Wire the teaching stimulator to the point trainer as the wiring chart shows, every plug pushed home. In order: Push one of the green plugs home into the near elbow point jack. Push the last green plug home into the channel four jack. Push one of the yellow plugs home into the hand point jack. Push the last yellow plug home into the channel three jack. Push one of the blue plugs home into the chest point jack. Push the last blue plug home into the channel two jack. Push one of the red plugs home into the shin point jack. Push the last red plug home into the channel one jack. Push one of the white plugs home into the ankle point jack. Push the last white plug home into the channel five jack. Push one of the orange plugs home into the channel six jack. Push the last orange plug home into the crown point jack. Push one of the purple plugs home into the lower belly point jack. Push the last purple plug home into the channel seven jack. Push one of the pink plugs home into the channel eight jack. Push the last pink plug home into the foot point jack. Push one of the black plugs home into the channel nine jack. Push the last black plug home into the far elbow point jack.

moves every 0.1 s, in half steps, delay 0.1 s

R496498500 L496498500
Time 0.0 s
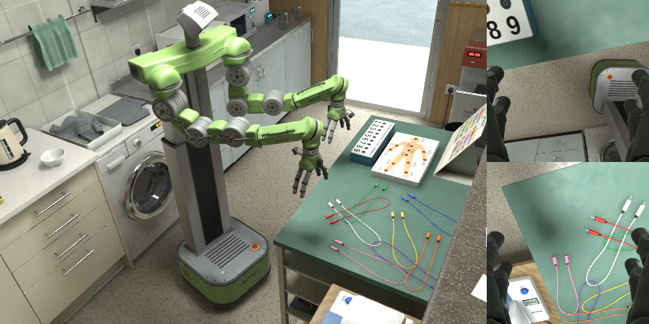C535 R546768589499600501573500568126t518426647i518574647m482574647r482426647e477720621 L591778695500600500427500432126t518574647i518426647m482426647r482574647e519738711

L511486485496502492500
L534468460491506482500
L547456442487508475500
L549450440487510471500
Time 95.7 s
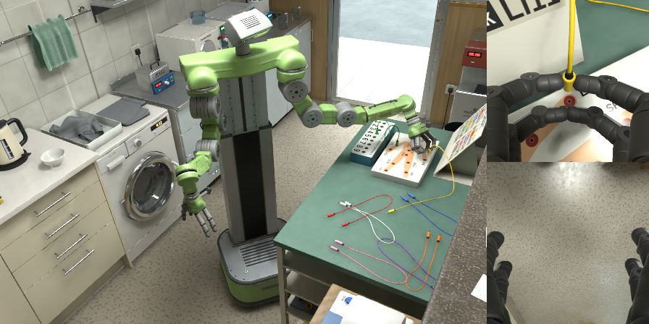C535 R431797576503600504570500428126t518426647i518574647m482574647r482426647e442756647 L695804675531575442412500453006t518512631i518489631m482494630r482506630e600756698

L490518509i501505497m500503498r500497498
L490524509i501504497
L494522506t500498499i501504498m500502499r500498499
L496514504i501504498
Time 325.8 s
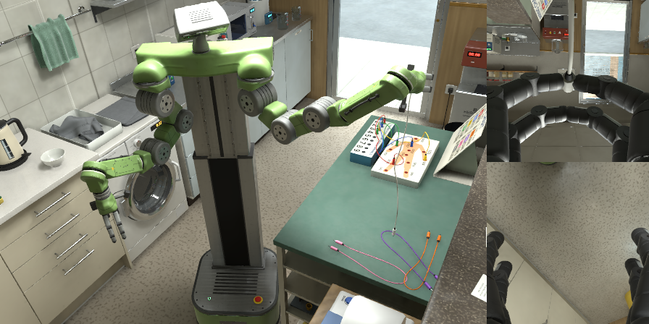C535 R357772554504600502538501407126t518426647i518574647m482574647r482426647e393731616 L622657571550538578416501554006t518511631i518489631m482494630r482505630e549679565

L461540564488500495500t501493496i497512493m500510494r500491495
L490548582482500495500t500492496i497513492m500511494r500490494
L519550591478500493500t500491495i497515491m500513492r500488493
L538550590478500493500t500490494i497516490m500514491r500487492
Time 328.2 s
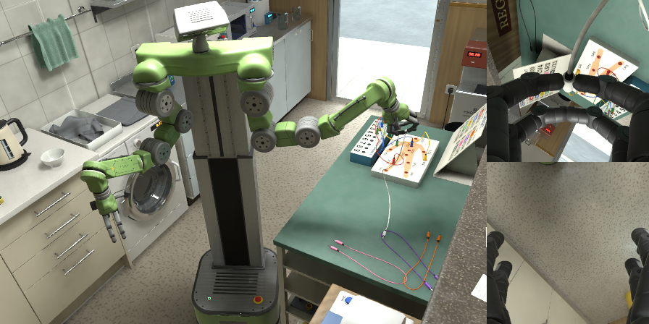C535 R357772554504600502538500407126t518426647i518574647m482574647r482426647e393731616 L638728602552583521415546527006t518511631i518489631m482494630r482505629e544719605

L481566433480500505500t501493496i497512493m500510494r500491495
L481566431478500507500t500495497i497509495m500506496r500494497
L483564431478500507500i497509495m500507496
L483566431480500507500t500494496i497511493m500509495r500492495
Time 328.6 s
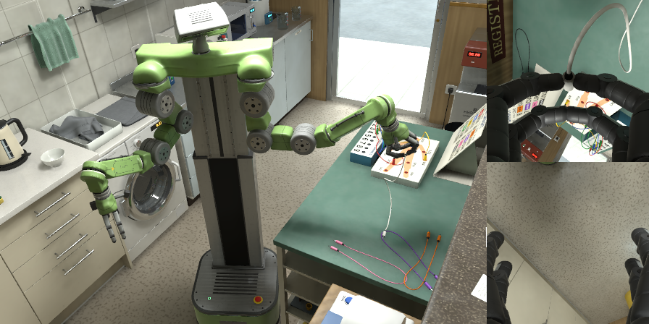C535 R357772554504600502538501407126t518426647i518574647m482574647r482426647e393731616 L634743586547588508413545520006t519511631i518489631m482494630r482505630e541725603

L481566431478498507500t500492495i497512492m500511493r500491494
L481566431476498509500i497514492m500512493r500489493
L481564431474500509500t500490494i497515490m500513491r500488492
L481562435471500511500i497517489m500515490r500486491
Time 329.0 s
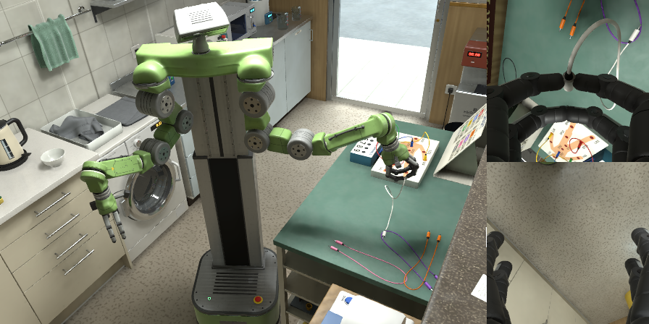C535 R356772554504600502538500407126t518426647i518574647m482574647r482426647e393732616 L631758569542591493410542511006t519511631i518489631m482494630r482505629e538729601

L483554443469498512500i497517489
L488540459467498514500i498517489
L493524476473498513500i498517489
L496508492486500505500i498517489
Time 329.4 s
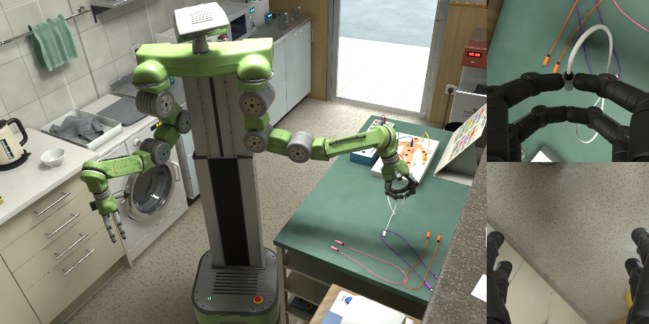C535 R357772554504600502538500407126t518426647i518574647m482574647r482426647e393732616 L628768558533591474406534501006t519511631i518489631m482494630r482505629e538732602

Lt499492495i497513492m500511494r500490494
Lt499495497i497508495m500506497r500494497
L498496504t500495497i497508495
Li497508495
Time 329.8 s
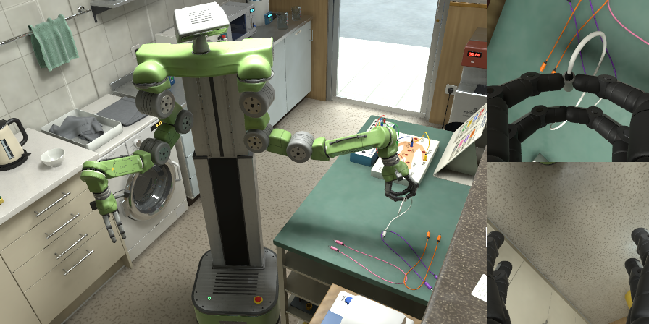C535 R356772554504600502538500407126t518426647i518574647m482574647r482426647e393732616 L627768558532590472406534501006t518511631i518489631m482494630r482505630e538732603

Li497509495m500507496
L500496504i497509495
Li497509495
Li497509495
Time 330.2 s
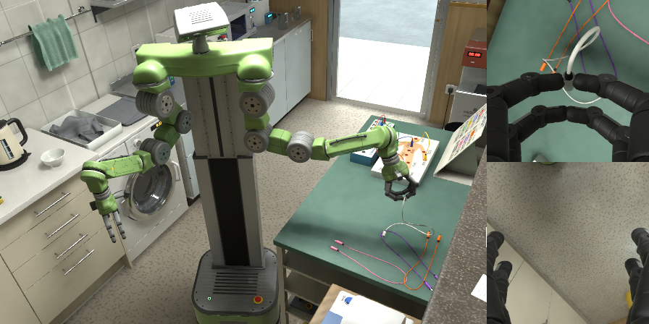C535 R357772554504600502538500407126t518426647i518574647m482574647r482426647e393732616 L628768558532590472406534501006t519511631i518489631m482494630r482505630e538732603

L498498502i497509495
Li497509495
Li498509495
Li498509495 B496502505
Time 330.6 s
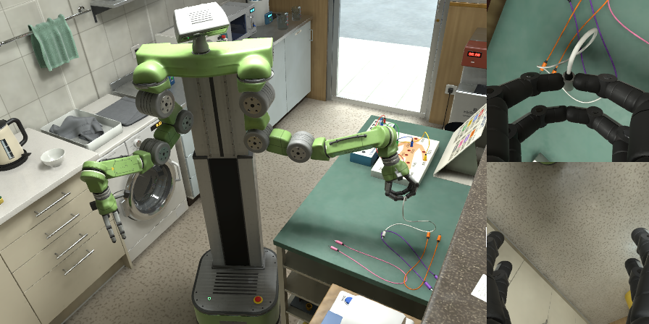C535 R356772554504600502538500407126t518426647i518574647m482574647r482426647e393732616 L628768558532590472406534501006t519511631i518489631m482494630r482505630e538732603

Li498509495 B485505515
Li498509495 B472509528
Li498509495 B461513541
Li498508495 B452516551
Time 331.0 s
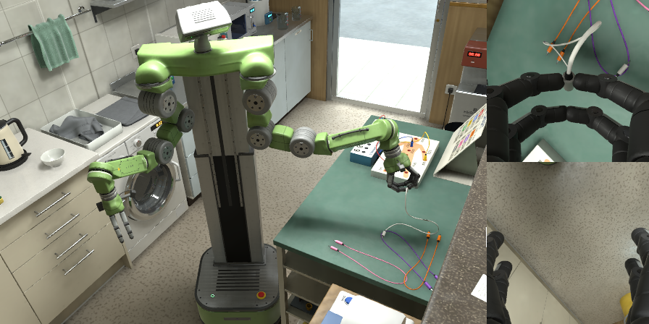C535 R368773556504600503545501411126t518426647i518574647m482574647r482426647e401731622 L638768582535590475406534493006t519511631i518489631m482494630r482505630e546732620

Li498508495 B445518557
Li498509495 B443518559
Li498509495 B444517559
Li498509495 B448516555
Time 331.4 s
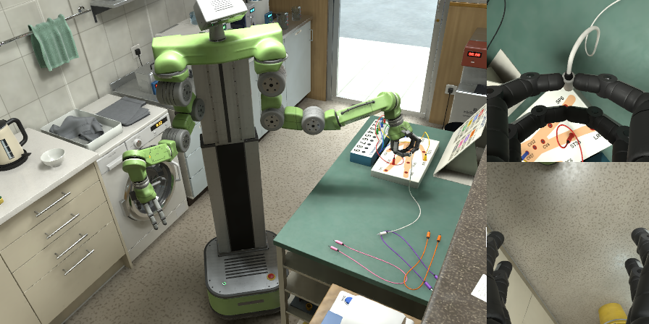C535 R399771570503600503562501422126t518426647i518574647m482574647r482426647e415731636 L658769649538591482409533474006t519511631i518489631m482494630r482505630e558732661

Li498508495 B454514548
Li498508495 B465511537
Li498508495 B477508525
Li498509495 B489504512
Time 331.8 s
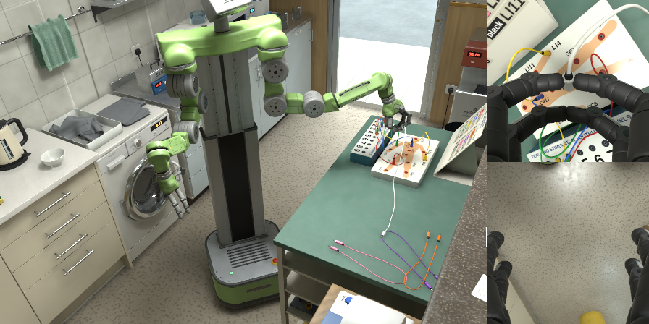C535 R411771578503600503569500428126t518426647i518574647m482574647r482426647e423732647 L661768682540590485412533466006t519511631i518489631m482494630r482505630e562732689

Li498509495
Li498508495
Li498508495
Li498508495
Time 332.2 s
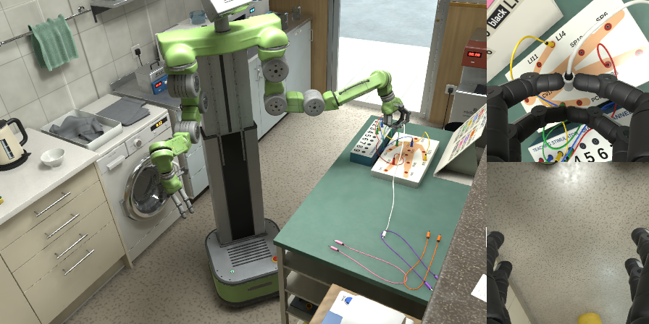C535 R412772576503600504570501428126t518426647i518574647m482574647r482426647e423732648 L662768681540590486412534466006t519511631i518489631m482494630r482505630e562732690

Li498508495
Li498508495
Li498508495
Li498508495
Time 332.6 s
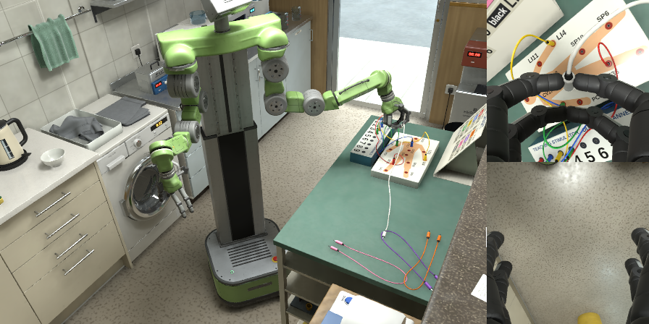C535 R412772578503600503570500428126t518426647i518574647m482574647r482426647e423732648 L662768683540590486412534465006t519511631i518489631m482494630r482505630e562732690

Li498508496
Li498508496
L498504496492500500500i498508496
L501516486480498503500i498509495
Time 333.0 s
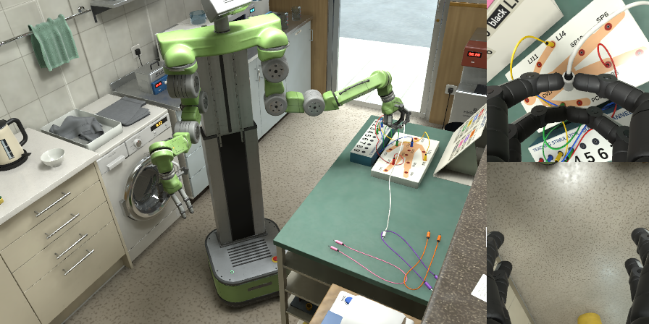C535 R412772577503600504570501428126t518426647i518574647m482574647r482426647e423732648 L662769681540590484412533465006t519511631i518489631m482494630r482505630e562732690

L503534470472498505500i498509495
L508550452470498504500i498508495
L509562438472498505500i498509495
L509570432472498505500t500493496i498511494m500509494r500492495
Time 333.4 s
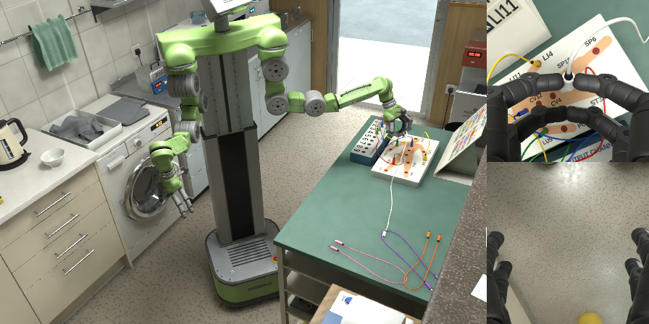C535 R412772577503600503570500428126t518426647i518574647m482574647r482426647e423732648 L663779671537587466412521457006t519511631i518489631m482494630r482505630e564734690

L509576430470498504500t500492495i498512493m500511493r500490494
L509582432470498506500t500491495i498514492m500512493r500489493
L509578446472500507500t499491494i498515491m500513492r500488492
L504568462474500505500t499490494i498517490m500514491r500486491
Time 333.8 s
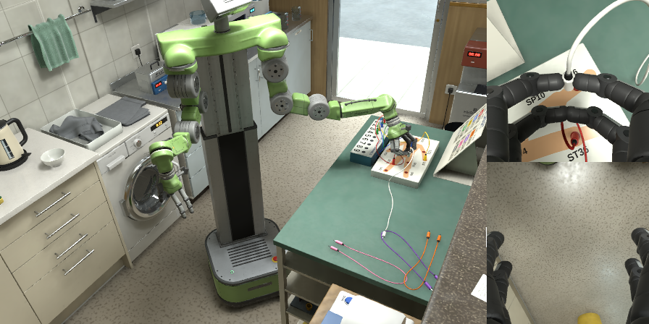C535 R412772577503600504570500428126t518426647i518574647m482574647r482426647e423732648 L666797656532580449411506454006t519511631i518489631m482494630r482505630e569738689

L501548478482498503500i498517490
L498520492t500490493i498517489
Li498517489
L496496502498500498500t501493496i498512493m500510494r500491495
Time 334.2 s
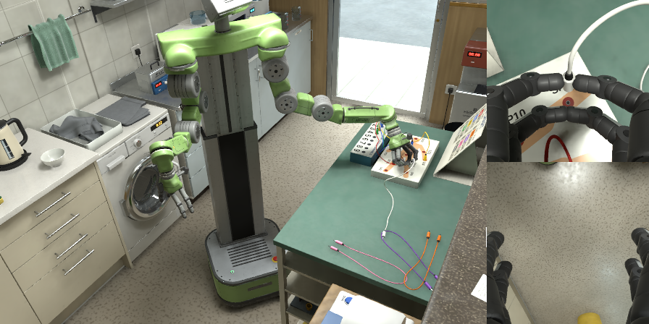C535 R412772577503600503570500428126t518426647i518574647m482574647r482426647e423732648 L666803653531576443412500453006t518511631i518489631m482494630r482505630e571739689

Lt501495497i498508495m500506496r500494497
Li498508495
Li498508495
Li498509495m500507496
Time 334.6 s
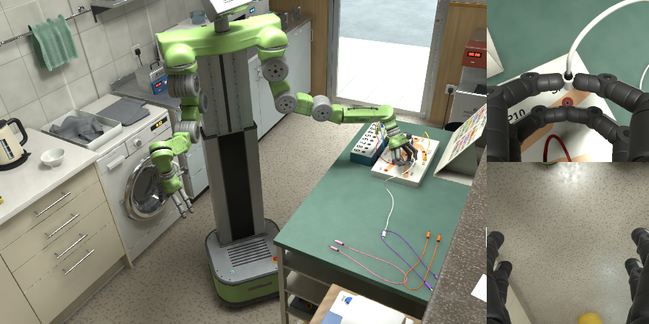C535 R412772577503600504570500428126t518426647i518574647m482574647r482426647e423732648 L666803653531575442412500453006t519511631i518489631m482494630r482505630e571740689

Li498508496r500495497
L496506506t499496498i498507497m500505498r500496498
L491516514t499497498i498506497r500497498
L491522516500502500500i498505497m500504498
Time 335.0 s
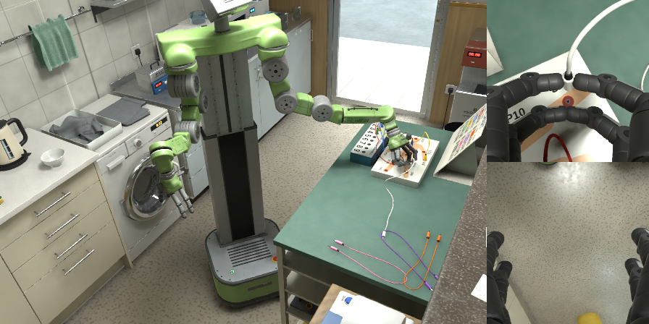C535 R412772577503600504570500428126t518426647i518574647m482574647r482426647e423732648 L666805654531575442412500453006t518511631i518489631m482494631r482505630e571740690

L491524514i498505497r500497498
L496518508t500498499i498505498r500497499
L496508504i498505498
Li498505498
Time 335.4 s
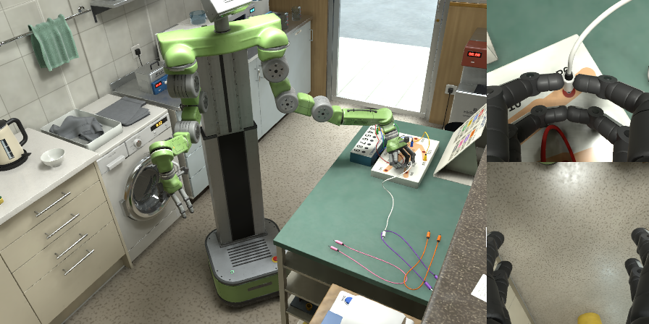C535 R412772577503600504570500428126t518426647i518574647m482574647r482426647e423732648 L665809656531575442411500454007t518512631i518489631m482494631r482506630e571741690

Li498505497m500503498
Li498505497
Li498505497
L496498500i498504497
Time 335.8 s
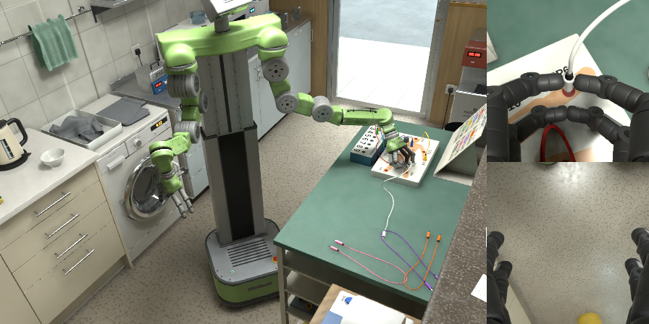C535 R412772577503600504570500428126t518426647i518574647m482574647r482426647e423732648 L665809656531575442411500454007t518512631i518489631m482493631r482506630e571741690

L496502500i498504497
L496506500i498504498
L498506502504500502500i498504498
L496502506510500506500i498504498
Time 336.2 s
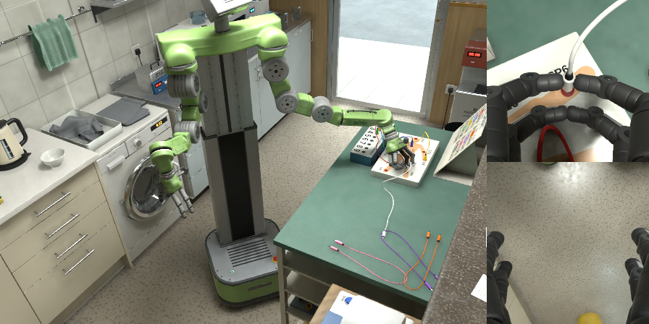C535 R412772577503600504570500428126t518426647i518574647m482574647r482426647e423732648 L665811656530576443411500454007t518512631i518489631m482493631r482506630e572741690

L494498506516498509500i498504498
L494498506519498511500i498504498
L496498506516500509500i498504498
hold
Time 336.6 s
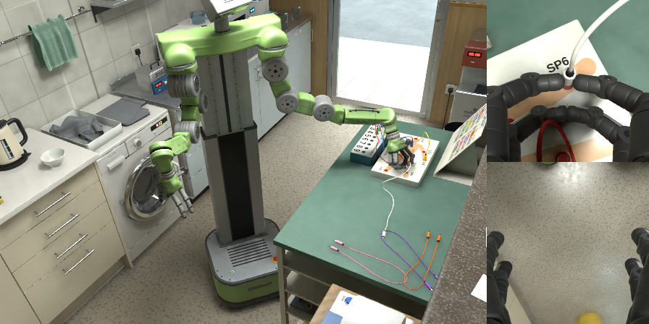C535 R412772577503600504570500428126t518426647i518574647m482574647r482426647e423732648 L664811657525584453412500453006t518511631i518489631m482493631r482506630e573738688

hold
hold
L496498506
L496496508
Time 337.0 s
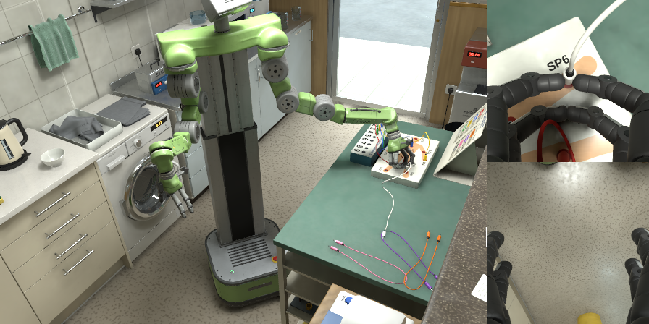C535 R412772577503600504570500428126t518426647i518574647m482574647r482426647e423732648 L664811658525585453412500453006t518511631i518489630m482493631r482506630e573738688

hold
hold
hold
L498500502502500502500
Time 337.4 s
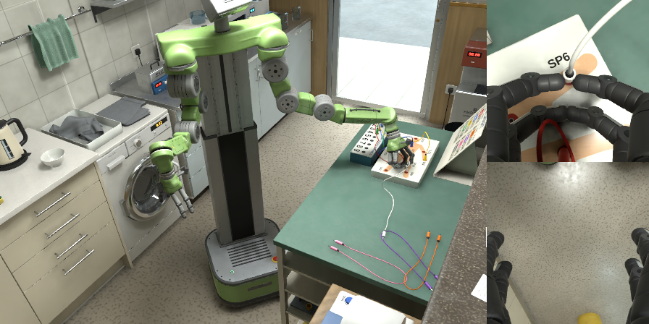C535 R412772577503600504570500428126t518426647i518574647m482574647r482426647e423732648 L663811658524585453412500453006t518511631i518489630m482493631r482506630e573738688

L498504502506500504500t500495498i500507497m500506497r500494497
L496506502508500504500t500493496i500510494m500510494r500491494
L496508502508500502500t500492496i500512494m500511494r500490494
L498510502506500502500t500491494i500514492m500513492r500488492
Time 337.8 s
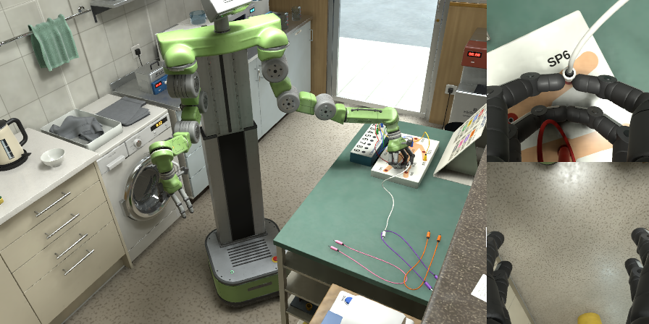C535 R412772577503600504570500428126t518426647i518574647m482574647r482426647e423732648 L663812658523588457412500453006t518511631i518489630m482494630r482505630e575737687

L496510502506500504500t500489493i500517490m500515490r500486490
L496508502t500487492i500519488m500517488r500484489
Lt501486491i500521487m500519487r500482487
Lt501485490i500523485m500520485r500480486
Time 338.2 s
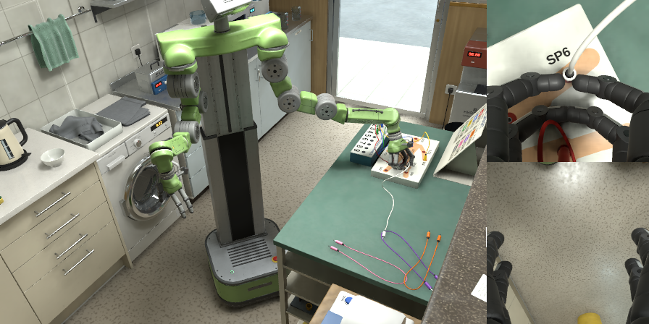C535 R412772577503600504570500428126t518426647i518574647m482574647r482426647e423732648 L663813658521589459412500453006t518511631i518489631m482495630r482505630e576737687

Lt500484489i500524484m500521484r500479485
Lr500478484
hold
hold
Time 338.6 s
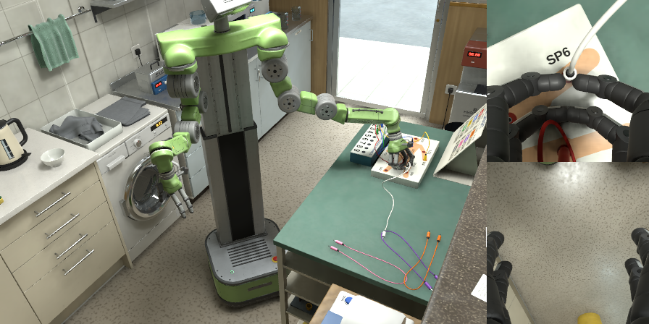C535 R412772577503600504570500428126t518426647i518574647m482574647r482426647e423732648 L663813658521589459412500453005t518511631i518490631m482495630r482505630e576737687

hold
hold
hold
hold
hold
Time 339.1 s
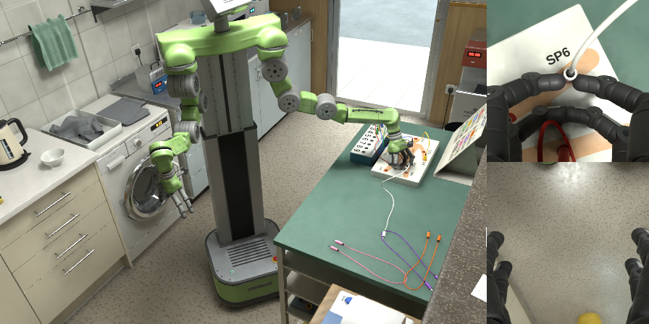C535 R412772577503600504570500428126t518426647i518574647m482574647r482426647e423732648 L663813658521589459412500453005t518511631i518490631m482495630r482505630e576737687

hold
L498500502r500479484
L498494500504500502500t501489492i500516489m500513490r500487491
L500484498514500507500t501498497i500504496m500499497r500501498
